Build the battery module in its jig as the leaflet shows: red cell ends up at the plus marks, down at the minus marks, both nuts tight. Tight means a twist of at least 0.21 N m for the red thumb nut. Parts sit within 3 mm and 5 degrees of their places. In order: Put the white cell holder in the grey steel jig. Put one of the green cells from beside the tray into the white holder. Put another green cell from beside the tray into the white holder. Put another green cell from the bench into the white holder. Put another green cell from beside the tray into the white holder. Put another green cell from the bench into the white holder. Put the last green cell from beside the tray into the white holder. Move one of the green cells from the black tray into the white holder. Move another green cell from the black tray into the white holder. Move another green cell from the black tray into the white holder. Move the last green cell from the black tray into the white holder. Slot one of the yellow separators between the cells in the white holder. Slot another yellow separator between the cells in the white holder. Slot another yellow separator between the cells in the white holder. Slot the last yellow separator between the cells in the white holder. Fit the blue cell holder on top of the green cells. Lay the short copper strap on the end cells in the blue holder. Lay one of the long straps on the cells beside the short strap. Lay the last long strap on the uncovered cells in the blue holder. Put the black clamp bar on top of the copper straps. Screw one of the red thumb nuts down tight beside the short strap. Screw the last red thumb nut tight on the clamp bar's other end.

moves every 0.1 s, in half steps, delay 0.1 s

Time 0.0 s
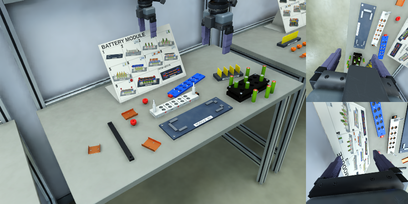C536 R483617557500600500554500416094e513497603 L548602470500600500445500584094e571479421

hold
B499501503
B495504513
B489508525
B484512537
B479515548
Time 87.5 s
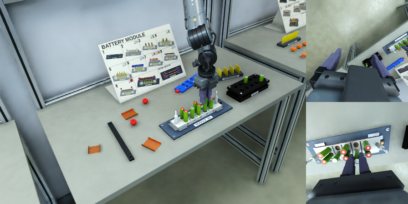C536 R543666476501600500584500555017e532548532 L635602444500600500405500531094e683479421

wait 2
R500508500
R500516500
R500518500
R499518498
R500516500
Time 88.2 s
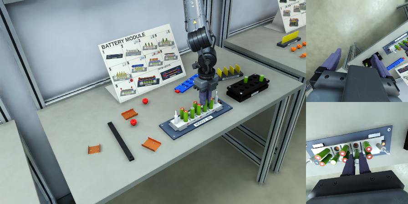C536 R543669476501600500583500555017e532549531 L635602444500600500405500531094e683479421

R498512501
R500506500
R500502500
hold
hold
R500502500499500498511
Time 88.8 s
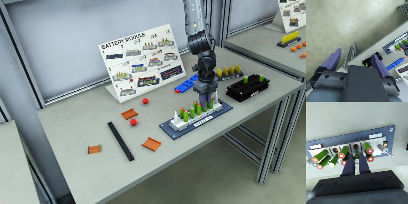C536 R543671476501600500583500555017e533551530 L635602444500600500405500531094e683479421

hold
hold
hold
hold
hold
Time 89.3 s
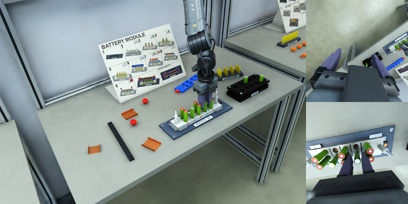C536 R543672475501600499583499555028e533551530 L635602444500600500405500531094e683479421

R500488500
R501470502
R508458507
R523454520
R545460536
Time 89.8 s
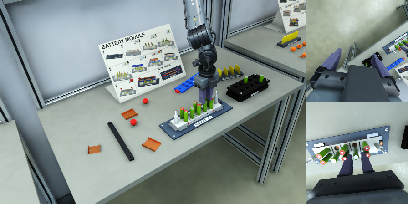C536 R545665477501600499584499555028e531547532 L635602444500600500405500531094e683479421

R565468550
R577478562
R584488566
R585494568
R585494568501500502500
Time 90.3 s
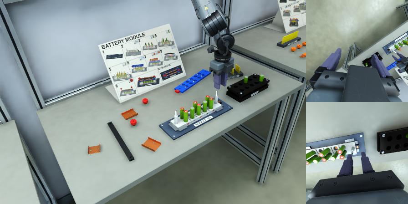C536 R564658492501600499583499555028e529540541 L635602444500600500405500531094e683479421

R583494568
R584494566
R585494568e507510514
R585494568
R576498559
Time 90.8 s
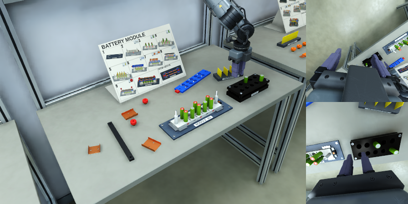C536 R588656511500600500584500555028e531542546 L635602444500600500405500531094e683479421

R563504551
R545512536
R525526519
R511528508
R504522503
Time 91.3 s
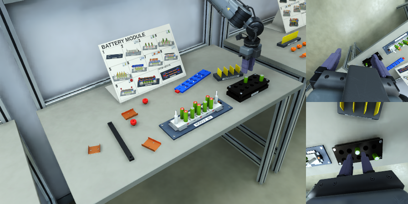C536 R601660522500600500584500555028e535548550 L635602444500600500405500531094e684479421

R500514500
R499508498
R500504500
hold
hold
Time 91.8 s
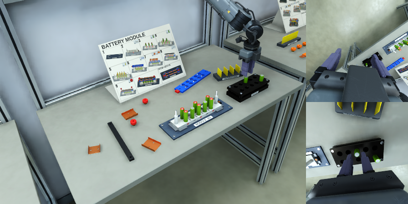C536 R601663522500600500583500555028e536551550 L635602444500600500405500531094e683479421

hold
R499514498
R498528501
R500534500
R500534500
R500524500
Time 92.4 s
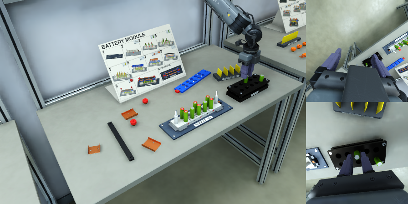C536 R601668522500600500584500555028e538554549 L635602445500600500405500531094e683479421

R500514500
hold
R500502500
hold
hold
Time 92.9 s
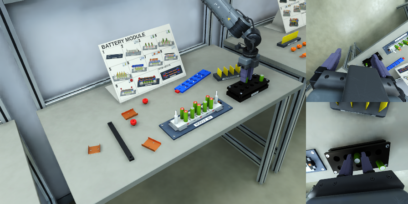C536 R601672522500600500584500555028e539556549 L635602444500600500405500531094e683479421

R500500500500500500472
R500502500
hold
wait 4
R500498500
R500484500
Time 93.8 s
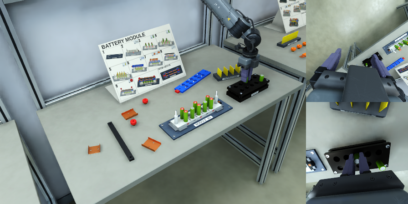C536 R601672522500600500584500555017e540556549 L635602444500600500405500531094e683479421

R500466500
R499446498
R496436497
R485444492
R471458481
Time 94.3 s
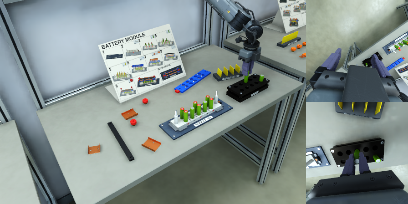C536 R600661522500600500584500555017e536549550 L635602444500600500405500531094e684479421

R449472465
R430482452
R420484446
R417482445
R416482443
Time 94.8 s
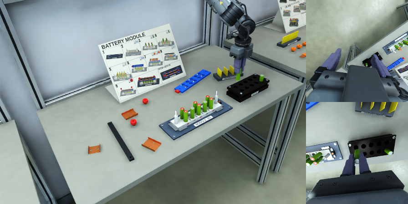C536 R585653511500600500584500555017e530539547 L635602444500600500405500531094e683479421

R415482441
R415482441
R414484442
R414492444
R416498443
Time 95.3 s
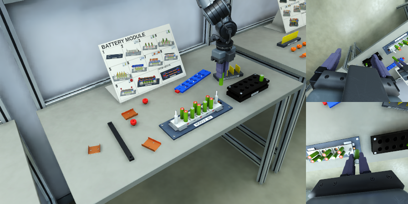C536 R561648495501600500584500555017e527531544 L635602444500600500405500531094e683479421

R418506442
R415512441e499516471
R415514441
R417514445
R433518455
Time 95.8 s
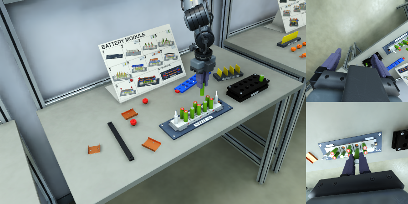C536 R538650479501600500584500555017e527535537 L635602444500600500405500531094e683479421

R447522464
R466536477
R483548488
R496548496
R500540500
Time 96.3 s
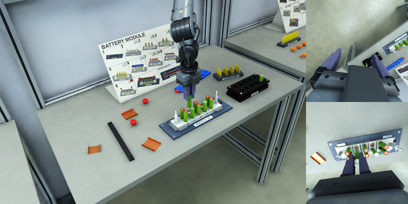C536 R525659471501600500583499555017e530544529 L635602444500600500405500531094e683479421

R499526503
R500516500
R500508500
R500506500
hold
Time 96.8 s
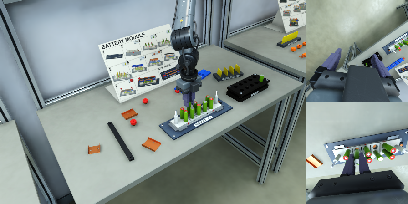C536 R525665470500600500584500555017e532548527 L635602444500600500405500531094e683479421

hold
hold
R498508501
R499516503
R501518502
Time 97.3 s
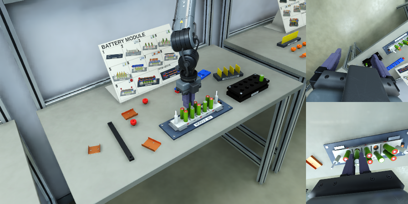C536 R525667471500600500584500555017e532549527 L635602444500600500405500531094e683479421

R498516501
R498514501
R500514500
hold
hold
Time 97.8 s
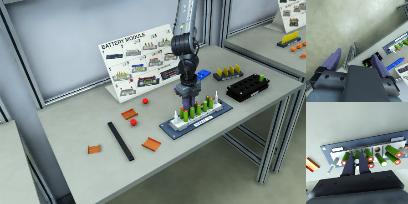C536 R525671471501600500583500555017e533552525 L635602444500600500405500531094e683479421

R498500501
hold
hold
hold
R498500501500500500511
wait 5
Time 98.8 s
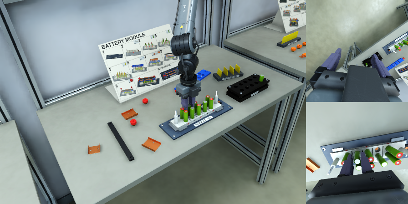C536 R525671471501600500584500555028e533552525 L635602444500600500405500531094e683479421

R502490499
R503472501
R509460505
R525462514
R548470525
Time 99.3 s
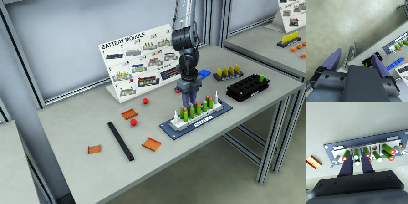C536 R526665472500600499584500555028e532548528 L635602444500600500405500531094e683479421

R570478537
R585482545
R592484551
R594486550
R595490552
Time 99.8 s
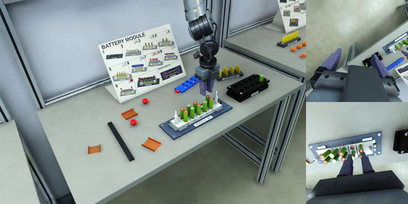C536 R548659483500600500584500555028e529541537 L635602444500600500405500531094e684479421

R595494552
R595496552
R595496552
R595498553
R595498552e510520506
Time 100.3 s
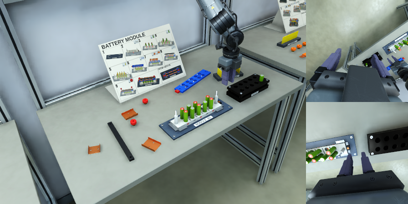C536 R574657498500600500584500555028e530542543 L635602444500600500405500531094e683479421

R595496552
R594494550
R595496553
R595496552
R594496550
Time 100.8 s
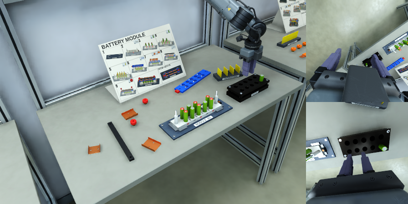C536 R601656512500600500584500555028e535550545 L635602444500600500405500531094e683479421

R585500545
R570504539
R549514527
R527526514e514526484
R511528504
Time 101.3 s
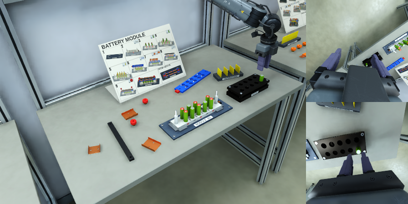C536 R620658523500600500584500555028e542560548 L635602445500600500405500531094e683479421

R502520499
R501514502
R498510501
R500504500
hold
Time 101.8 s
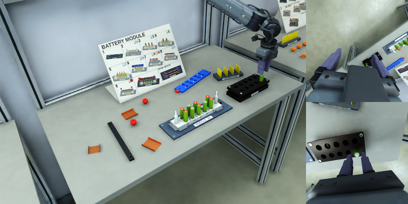C536 R620663523500600500583500555028e544563546 L635602444500600500405500531094e683479421

hold
hold
R500514500
R499528498
R502534499
R500534500
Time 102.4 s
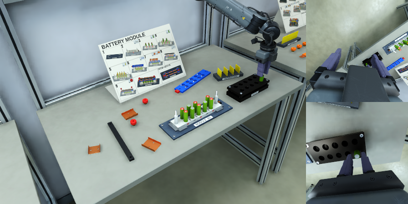C536 R620667523501600500584500555028e545565545 L635602444500600500405500531094e683479421

R500526500
R500514500
hold
hold
R500500500
hold
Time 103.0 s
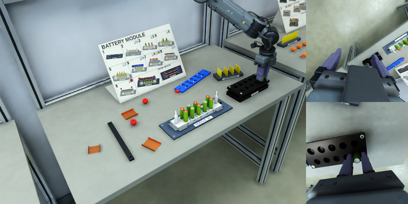C536 R620672523501600500584500555028e547567545 L635602444500600500405500531094e683479421

R500500500500500500472
R500502500
hold
R500502500
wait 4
R500498500
R500484500
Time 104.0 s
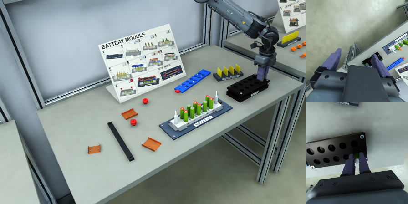C536 R620672523501600500584500555017e547567545 L635602444500600500405500531094e683479421

R500466500
R497448499
R496436497
R485444492
R470460484
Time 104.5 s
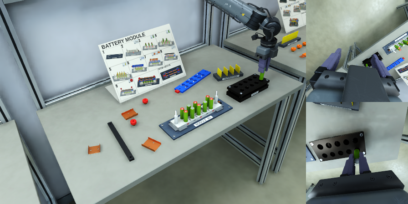C536 R620659523501600500583500555017e544562547 L635602444500600500405500531094e683479421

R448476472
R429484464
R416486457e469456486
R412486452
R409488451
